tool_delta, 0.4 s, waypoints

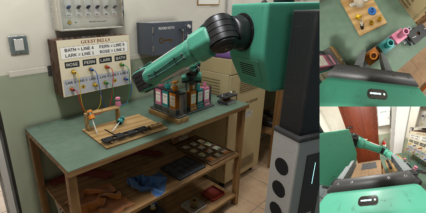R 433 76 1443, -80 7 -60, -60 -4 80, 110. L 178 445 1627, 5 81 58, 100 -1 -7, 42. Base. Camera 594, -1 32 95, 100 2 0

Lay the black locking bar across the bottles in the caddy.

R500500500500500500500 L499494458500499502500 B500500500
